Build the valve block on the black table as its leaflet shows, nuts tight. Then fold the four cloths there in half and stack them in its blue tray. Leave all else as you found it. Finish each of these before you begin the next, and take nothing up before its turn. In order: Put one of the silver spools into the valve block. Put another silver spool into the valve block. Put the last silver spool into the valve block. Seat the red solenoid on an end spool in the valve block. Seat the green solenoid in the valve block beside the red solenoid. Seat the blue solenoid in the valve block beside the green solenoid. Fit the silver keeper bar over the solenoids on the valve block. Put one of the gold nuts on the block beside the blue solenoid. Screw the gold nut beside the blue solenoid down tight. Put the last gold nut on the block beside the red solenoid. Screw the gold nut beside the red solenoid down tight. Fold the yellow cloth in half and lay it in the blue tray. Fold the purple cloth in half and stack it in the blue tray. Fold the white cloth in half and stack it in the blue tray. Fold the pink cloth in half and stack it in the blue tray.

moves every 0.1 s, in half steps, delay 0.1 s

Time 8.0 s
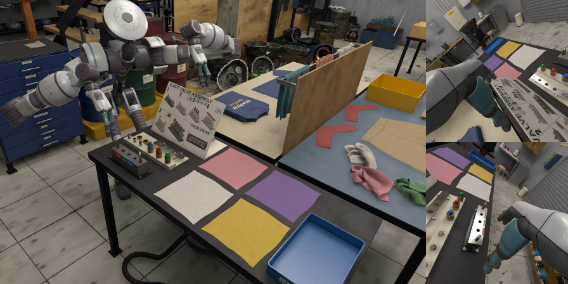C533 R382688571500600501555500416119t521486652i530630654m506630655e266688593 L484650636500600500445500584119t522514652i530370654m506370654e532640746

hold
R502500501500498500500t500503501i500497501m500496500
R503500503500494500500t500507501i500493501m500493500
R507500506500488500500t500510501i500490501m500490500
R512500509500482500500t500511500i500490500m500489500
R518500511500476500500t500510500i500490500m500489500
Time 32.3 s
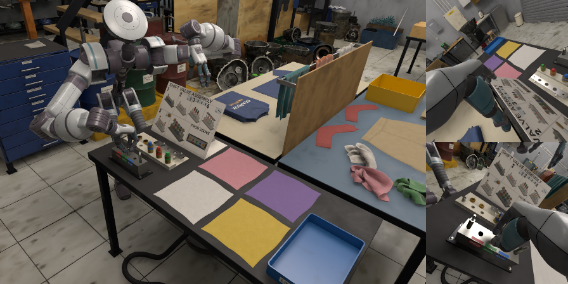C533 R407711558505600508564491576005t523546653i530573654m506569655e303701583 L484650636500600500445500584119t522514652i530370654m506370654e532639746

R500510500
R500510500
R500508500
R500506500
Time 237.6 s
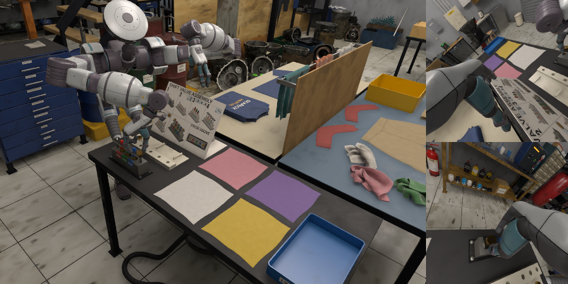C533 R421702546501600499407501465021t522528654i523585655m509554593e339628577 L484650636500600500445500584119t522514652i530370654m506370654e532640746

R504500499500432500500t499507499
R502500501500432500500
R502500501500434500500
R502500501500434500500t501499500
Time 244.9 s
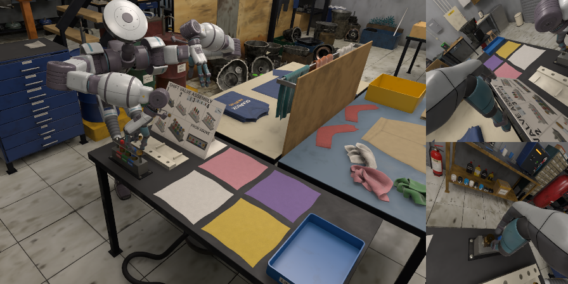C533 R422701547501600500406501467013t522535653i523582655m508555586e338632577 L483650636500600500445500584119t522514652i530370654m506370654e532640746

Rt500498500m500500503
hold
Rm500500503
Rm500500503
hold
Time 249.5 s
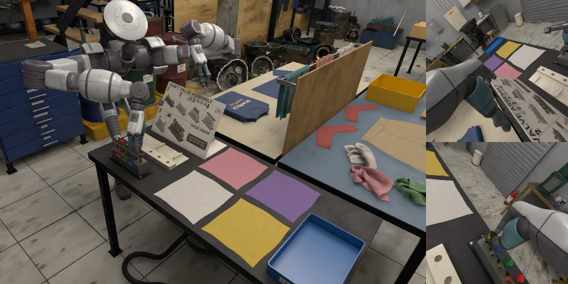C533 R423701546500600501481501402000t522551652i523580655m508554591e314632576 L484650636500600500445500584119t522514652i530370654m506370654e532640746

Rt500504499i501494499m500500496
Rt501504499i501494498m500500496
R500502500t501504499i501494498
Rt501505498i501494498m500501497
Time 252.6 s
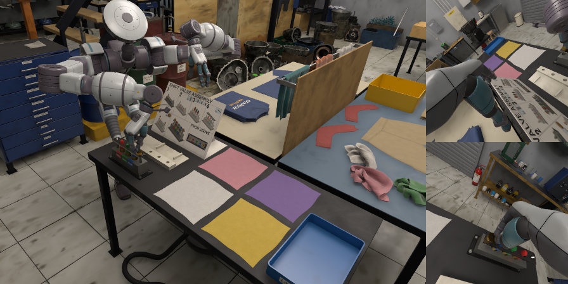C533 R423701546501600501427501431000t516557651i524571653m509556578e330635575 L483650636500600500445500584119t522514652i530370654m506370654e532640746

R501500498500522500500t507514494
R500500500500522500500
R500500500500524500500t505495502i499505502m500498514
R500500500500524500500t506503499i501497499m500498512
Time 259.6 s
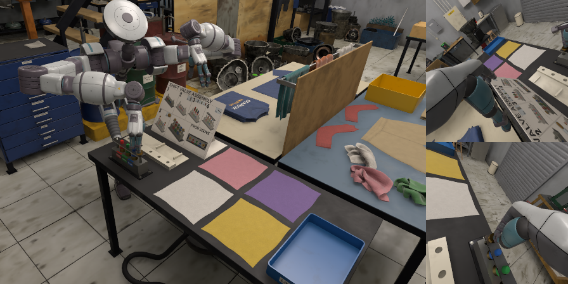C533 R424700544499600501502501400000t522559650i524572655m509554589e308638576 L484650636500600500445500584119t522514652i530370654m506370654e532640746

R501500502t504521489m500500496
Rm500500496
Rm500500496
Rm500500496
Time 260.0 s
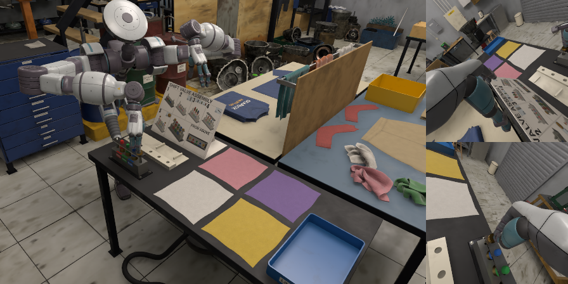C533 R424700544499600501502501400000t522559650i525572655m509555584e308638576 L483650636500600500445500584119t522514652i530370654m506370654e532640746

R501498502t503521490
R501494502t502509495i503480491m500500501
R503488503t500486502i499500498m500500503
R503488503500506500500t500477503i497515500m500500509
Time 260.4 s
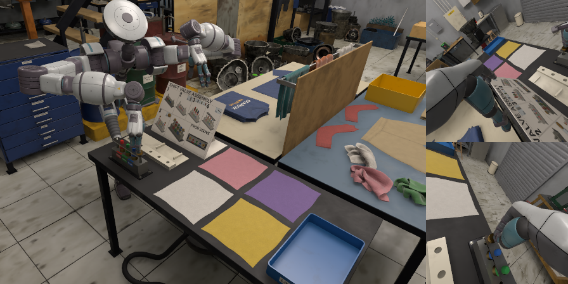C533 R424700544499600501502501400000t522559650i525572655m509555581e308638576 L484650636500600500445500584119t522514652i530370654m506370654e532640746

R501492502500514500500t500474503i497519501m500500508
R499500502500522500500t500479502m500501505
R500502500500524500500m500500503
R501502498500526500500m500500503
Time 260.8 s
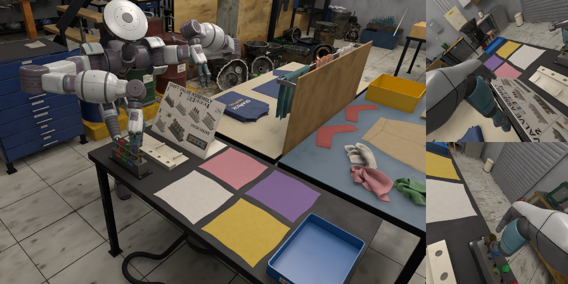C533 R424698545500600501494501400019t522532653i522588655m509555590e310637576 L484650636500600500445500584119t522514652i530370654m506370654e532640746

R501500498498526499500e525494499
R502500501498524499500
R504500501499524502500
R502500501499522502500
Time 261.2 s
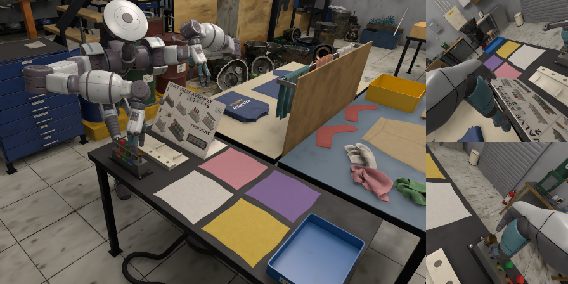C533 R424699544501600500476500403025t522527653i522590655m509554593e315637575 L484650636500600500445500584119t522514652i530370654m506370654e532640746

R502502501500520500500
R502500501500514500500
R501500498500510500500
hold
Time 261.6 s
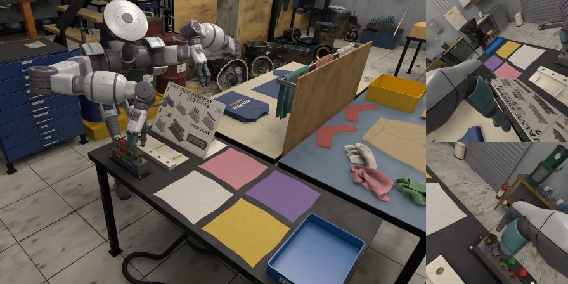C533 R424699545501600500463500407025t522527653i522590655m509555593e319637575 L484650636500600500445500584119t522514652i530370654m506370654e532640746

hold
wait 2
R500502500
R501506498
R499510498
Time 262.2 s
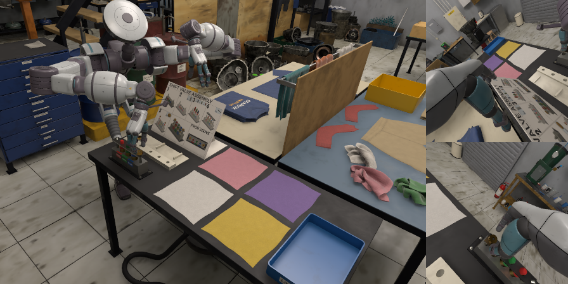C533 R425699544501600500461500408025t522527653i522590655m509555593e320637575 L484650636500600500445500584119t522514652i530370654m506370654e532640746

R499512498e500500500
R499514498e500500500
R501512498e500500500
R500514500
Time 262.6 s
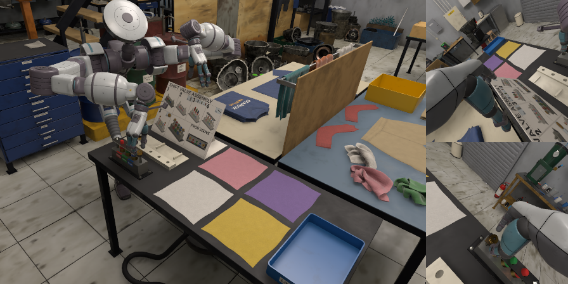C533 R424701544501600500461500408025t522527653i522590655m509555593e320638575 L484650636500600500445500584119t522514652i530370654m506370654e532640746

R502510501
R500508500
hold
hold
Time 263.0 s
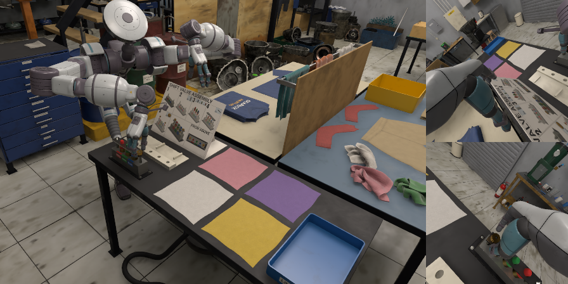C533 R424703544501600500461500408025t522527653i522590655m509555593e320638575 L484650636500600500445500584119t522514652i530370654m506370654e532640746

hold
Rt499504500i500497500
Rt500506500i501495500
hold
Rt500505500i501495500
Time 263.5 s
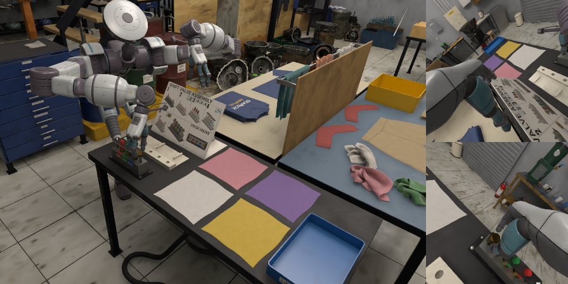C533 R424703544501600500461500408020t521530653i522587655m509555593e320639575 L484650636500600500445500584119t522514652i530370654m506370654e532640746

Rt500504500i500496500
Rt500504500i500496500
Rt500501500i500496500
Rt500499500i501496500
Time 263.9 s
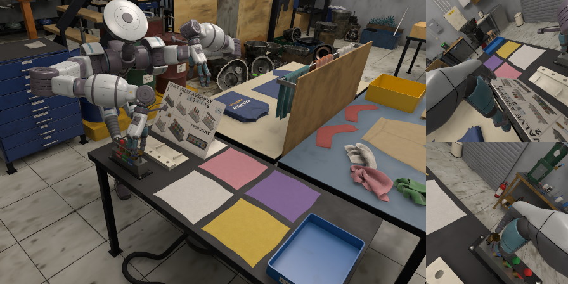C533 R424703544501600500461500408013t522535653i523582655m509555593e320639575 L484650636500600500445500584119t522514652i530370654m506370654e532640746

Ri501496500
Ri500498500
Rt500509498i500494498m500500499
Rt501517496i502486496m500499496
Rt502522493i503481493
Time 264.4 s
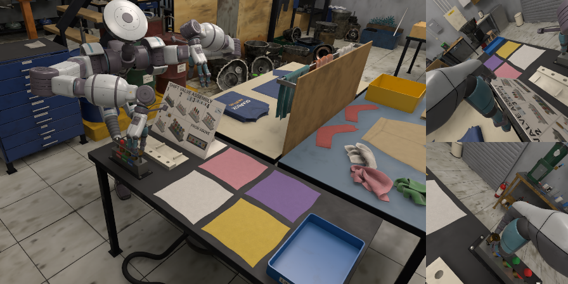C533 R424703544501600500461500408010t522535653i523578654m509555592e320639575 L484650636500600500445500584119t522514652i530370654m506370654e532640746

Rt502521494m500500496
Ri503480493m500500496
Ri503481494m500500496
Rm500500496
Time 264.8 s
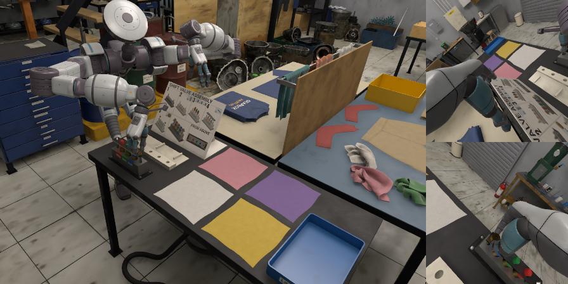C533 R424703544501600500461500408008t522537653i524577654m509554587e320639575 L484650636500600500445500584119t522514652i530370654m506370654e532640746

hold
Rm500500496
hold
Rm500500496
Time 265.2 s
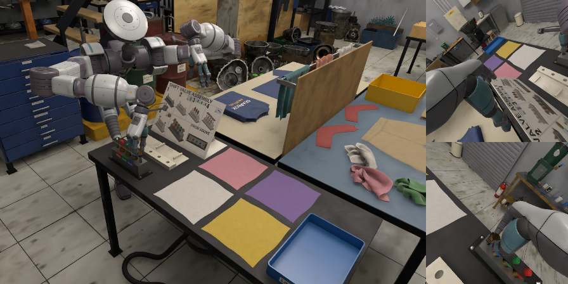C533 R424703544501600500461500408009t522537653i524577654m509554582e320639575 L484650636500600500445500584119t522514652i530370654m506370654e532640746

hold
R500500500500508500500m500501498
R500500500500516500500
R500500500499518502500
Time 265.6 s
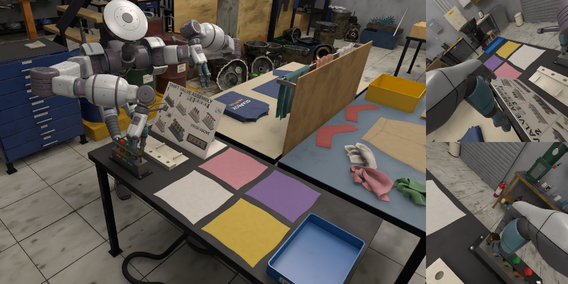C533 R424703544501600500458500409009t521537653i524577654m509555579e321639575 L483650636500600500445500584119t522514652i530370654m506370654e532640746

R500500500499518502500
R500500500500520500500e522490502 Le500500500
R499500502500522500500e522480504
R499498502500520500500
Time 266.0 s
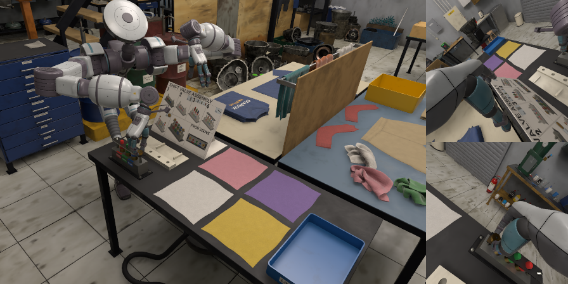C533 R425703544501600500446500416009t519537653i524577654m509555579e325639574 L484650636500600500445500584119t522514652i530370654m506370654e532640746

R498500501502520501500e522482504
R498500501502520501500t507520494m500501500e524480504
R499498502500520500500e521476506
R499500502499520502500e526482505
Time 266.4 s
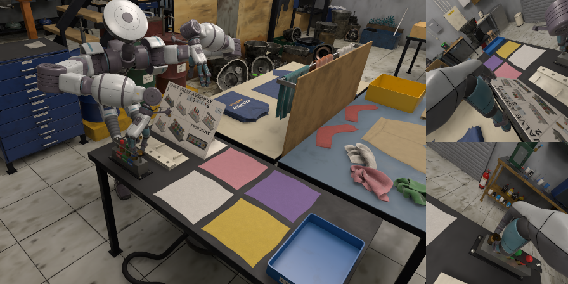C533 R425703544501600500435500424009t517537653i524577654m509556579e329634575 L484650636500600500445500584119t522514652i530370654m506370654e532640746

R498500501500520500500t509521494e524484504
R499498502502516501500
R498500501502512501500
R498500501500508500500t511521494i502482494e510492503
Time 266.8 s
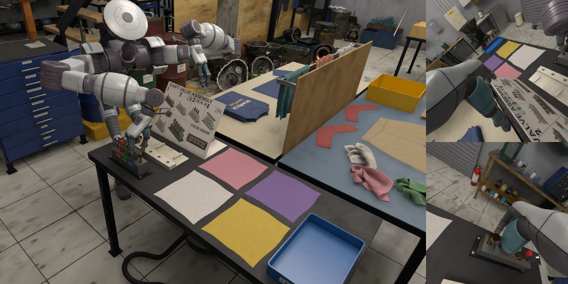C533 R424703544501600500427500432009t516537652i524577654m509556579e332631576 L484650636500600500445500584119t522514652i530370654m506370654e532640746

R499498502500508500500e507486504
R499498502500508500500
R499498502502508501500
R499500502502508501500t512521494e510494503
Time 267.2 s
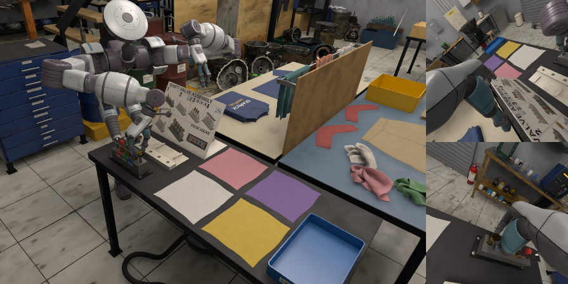C533 R424703544501600500424500435009t517537653i524577654m509556579e334630576 L484650636500600500445500584119t522514652i530370654m506370654e532640746

R499500502500508500500e509486505
R499498502500510500500e511484505
R499500502500510500500e512490503
R500500500500508500500t513521494e514490504
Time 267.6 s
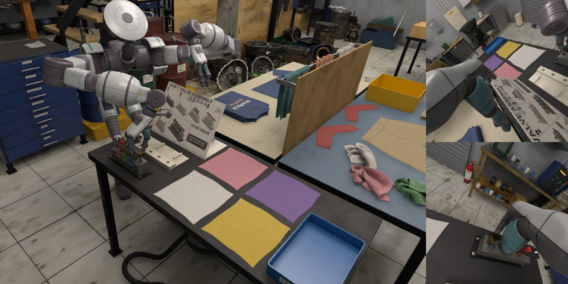C533 R424703544501600500421500439009t517537653i524577654m509556579e335628577 L484650636500600500445500584119t522514652i530370654m506370654e532640746

R499500502500508500500e509488505
R499500502502508501500e510494503
R500500500502508501500e510494503
R500500500500510500500e510494503
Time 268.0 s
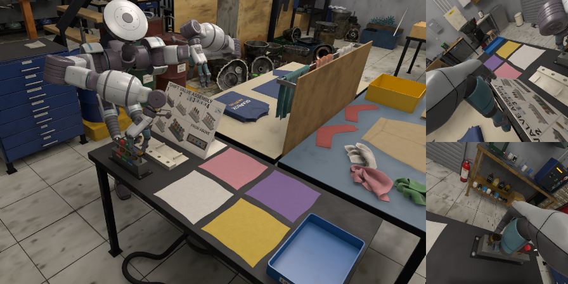C533 R424703544500600500418500442009t518537653i524577654m509556579e337626578 L484650636500600500445500584119t522514652i530370654m506370654e532640746

R500500500500498500500e498502499
Rt514522493i502483494
hold
hold
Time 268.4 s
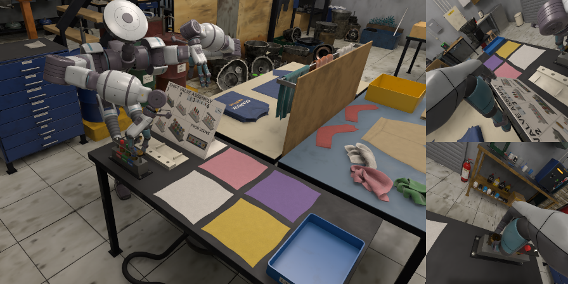C533 R424703544500600500419500441009t519537653i524577654m509556579e337626578 L483650636500600500445500584119t522514652i530370654m506370654e532640746

R500500500
R500500500500504500500
R500500500500508500500e512492503
R500500500500512500500e515484506
R500500500500514500500e514480508
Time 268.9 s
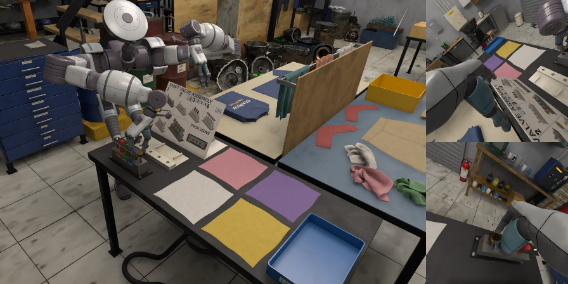C533 R424703544500600500418500443010t519536653i524577654m509556579e337625578 L483650636500600500445500584119t522514652i530370654m506370654e532640746

R500500500500514500500
R498500499500514500500
R498500499500514500500
R500500500500514500500
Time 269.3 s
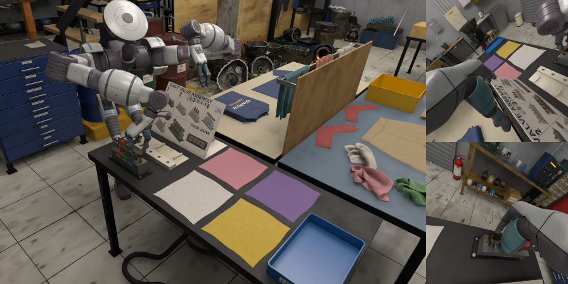C533 R424703544500600500413500450010t520536653i524577654m509556579e340623579 L484650636500600500445500584119t522514652i530370654m506370654e532640746

R500500500500514500500
R500500500500514500500
R500500500500514500500e512500501
hold
